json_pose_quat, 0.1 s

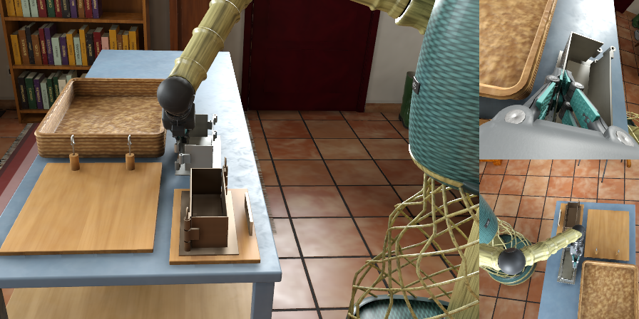R 787 -52 885, 9 -68 -72, -99 -13 1, 3. Camera 525 1208 1459, 7 -89 -45, -99 -10 4
{"arm": {"position": [0.787, -0.052, 0.885], "rotation": [0.247, 0.700, -0.610, 0.278], "gripper": 0.003}}

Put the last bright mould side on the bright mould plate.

{"arm": {"position": [0.784, -0.049, 0.885], "rotation": [0.249, 0.700, -0.609, 0.279], "gripper": 0.000}}
